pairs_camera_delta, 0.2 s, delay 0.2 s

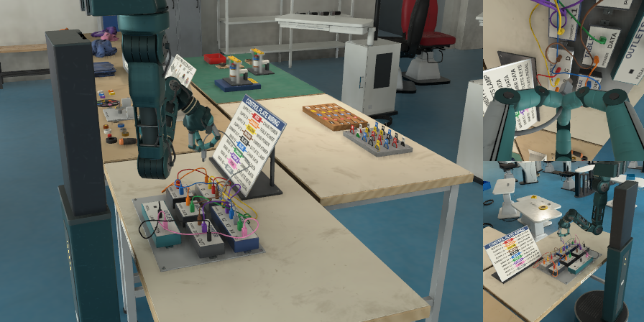R -126 -41 1906, 13 81 57, -99 7 12, 0, tips 0 -10 137, 5 3 135, -8 5 137. Base. Camera 1744, 0 -93 -37

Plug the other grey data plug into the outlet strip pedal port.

position x=-109 y=+50 z=+11 rotation rx=-1.1 ry=-23.2 rz=-11.0 grip=-1 thumb thumb_x=+0 thumb_y=+10 thumb_z=-8 index index_x=-10 index_y=-6 index_z=-9 middle middle_x=+12 middle_y=-7 middle_z=-10 | base forward=+0 left=+0 turn_left=+0.0
